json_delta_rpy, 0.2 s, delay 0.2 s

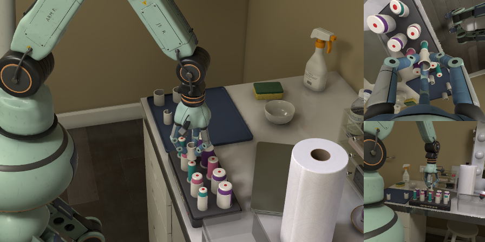R 372 -157 149, 0 0 -100, -52 85 0, 21, tips 0 -19 146, 17 10 146, -15 8 146. Base. Camera 88 -1325 1101, 17 79 -58, 98 -22 0

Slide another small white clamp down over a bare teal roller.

{"arm": {"position": {"x": 0.6, "y": -0.6, "z": -10.5}, "grip": 0.05}}
